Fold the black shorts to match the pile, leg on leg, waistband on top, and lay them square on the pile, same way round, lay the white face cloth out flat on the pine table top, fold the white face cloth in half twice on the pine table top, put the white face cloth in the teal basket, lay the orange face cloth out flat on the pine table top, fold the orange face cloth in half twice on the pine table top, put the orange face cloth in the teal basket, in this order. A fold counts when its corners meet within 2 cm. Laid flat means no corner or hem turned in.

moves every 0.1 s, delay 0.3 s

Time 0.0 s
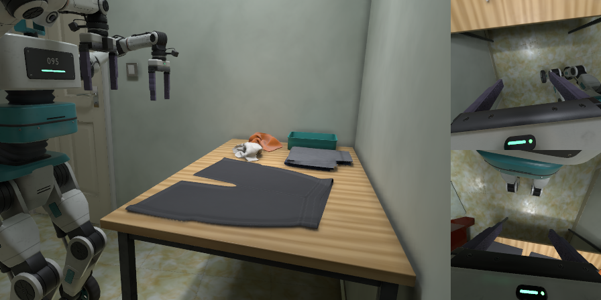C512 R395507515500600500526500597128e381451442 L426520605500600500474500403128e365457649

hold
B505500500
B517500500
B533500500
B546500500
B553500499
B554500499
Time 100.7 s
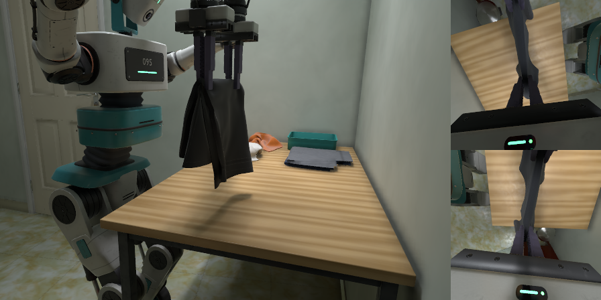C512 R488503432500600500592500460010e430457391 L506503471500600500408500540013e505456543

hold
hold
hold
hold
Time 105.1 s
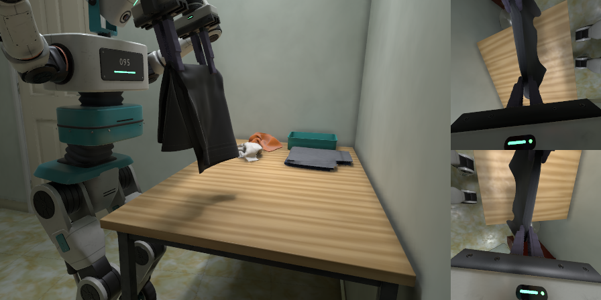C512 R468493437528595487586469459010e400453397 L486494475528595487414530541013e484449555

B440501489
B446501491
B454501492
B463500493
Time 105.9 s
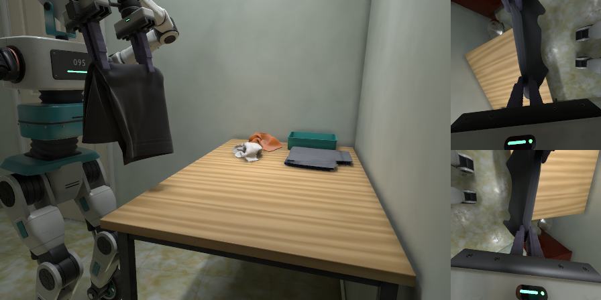C512 R420493452527595485583469454010e348453417 L440494489527595485417531546013e441449569

B501500515
B500500524
R500499501 B500500533
B499500541
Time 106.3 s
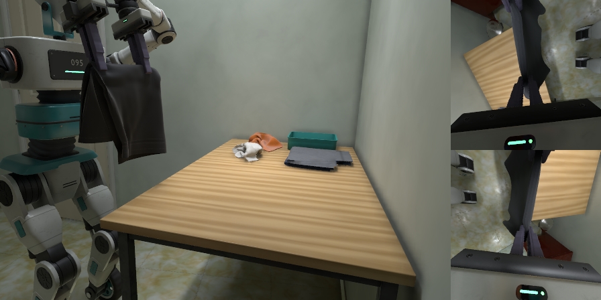C512 R420493454527595486584469455010e345453419 L440494491527595486416530545013e438449571

B499500548
R500499501 L500499502 B499500555
B500500561
R500500501 B500500566
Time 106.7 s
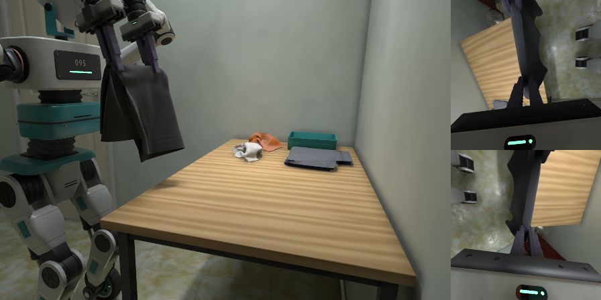C512 R429493464528595489588469464010e357453420 L445494503528595489412531536013e435449581

B500500571
B500500575
B500500578
B500500580
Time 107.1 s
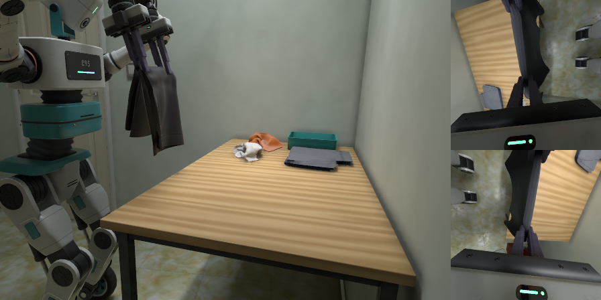C512 R442493483530595494593469482010e379453426 L450494524530595494407531518013e427449598

B500500581
B500500582
L499500501501500500495 B500500581
L499500501501500500495 B500500579
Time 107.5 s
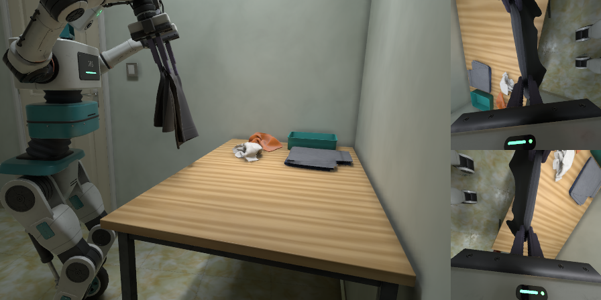C512 R453493510530595501595470505009e406453440 L451494552531595501405531495012e411449618

R500499500 L500499500500500500495 B500500576
B500500573
B500500569
B500500564
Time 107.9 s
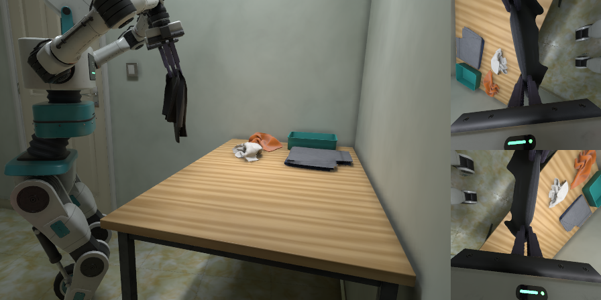C512 R458493540529595509591470528007e429453460 L446494580529595509409531473010e390449634

B500500558
R500500499 B500500551
L500500499 B500500544
L500500499501500500500 B500500536
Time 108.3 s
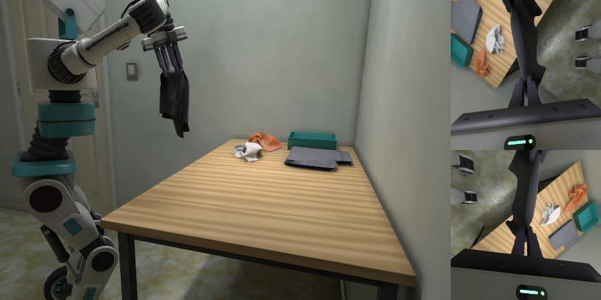C512 R456493565527595515584469546007e444453482 L436494602527595514416530454008e370449644

B500500528
B500500520
R500499499 L500499499 B500500512
R500499498 B501500502
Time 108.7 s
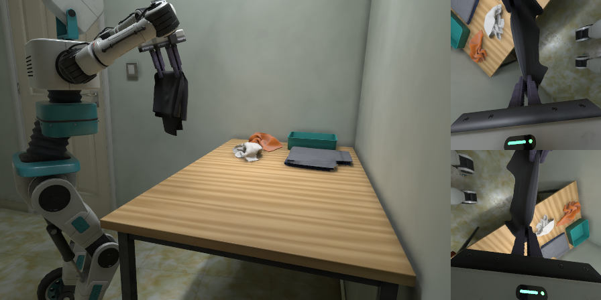C512 R452493580525595518577469556007e452453497 L428494614525595518423531444008e356449647

B507500492
R501500499 B517499480
R502501501 B527499469
R503502500 L503501501 B537499459
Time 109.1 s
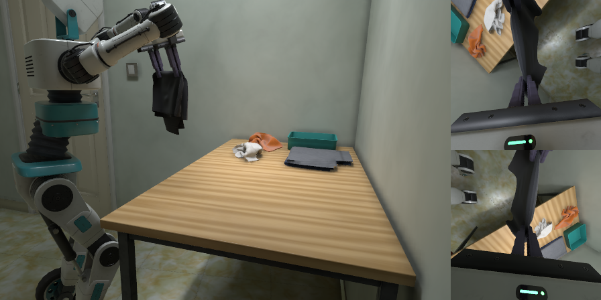C512 R452493582524595519576469558007e454453501 L426494616524595519424531443008e352449648

B545498450
L501500500 B552497441
B557497434
R501500499 L501500499 B562496428
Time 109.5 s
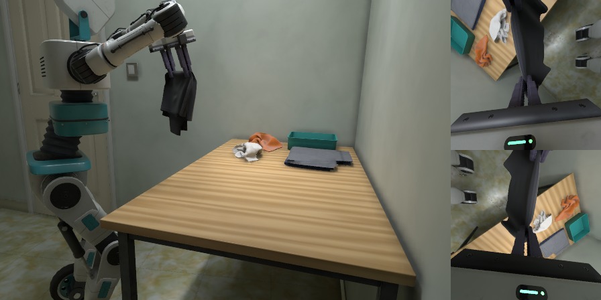C512 R466493578526595516581469550007e458453497 L444493614526595516419531451008e370449652

B565495425
B567495423
R500500499500501500500 B567495422
B566495424
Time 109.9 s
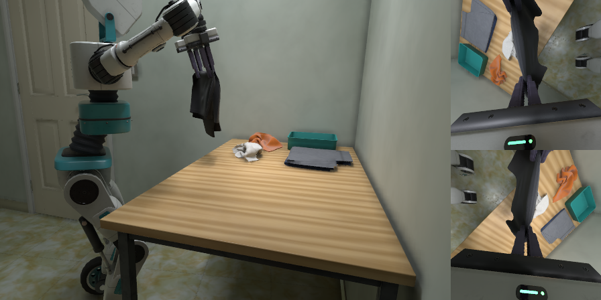C512 R491493565529595510590469532007e467453488 L477494605529595511410531468008e411449657

B563496427
B559496432
B553497438
B547498446
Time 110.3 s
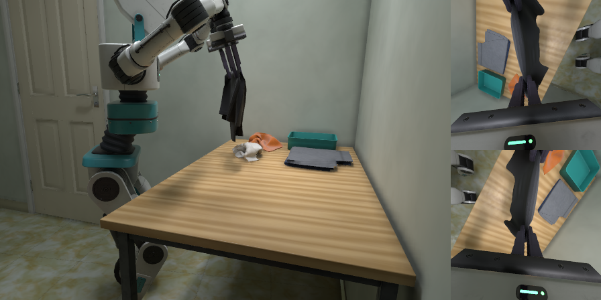C512 R517493544531595503595469510007e475453475 L513494586530595504405531490008e461449653

B539498455
L499499501 B530499465
R499499500 B520500476
R499498501 B511500487
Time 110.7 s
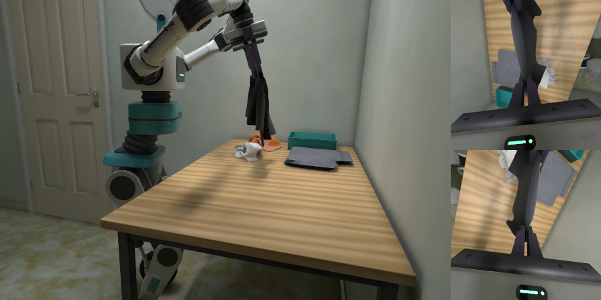C512 R533493524531595498595469492007e480453463 L536494566530595498405531507008e499449640

R499498502 L498499502
R499499501
L499499501
hold
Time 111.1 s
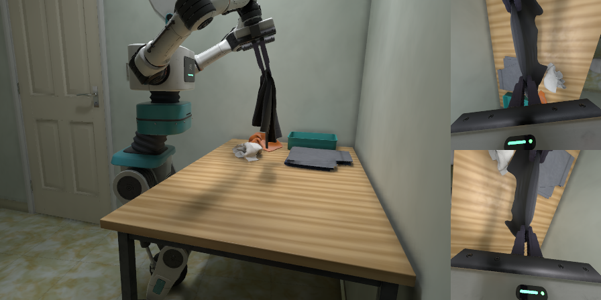C512 R537493517530595496594469486007e481453458 L543494558530595496406531513008e514449633

hold
hold
hold
hold
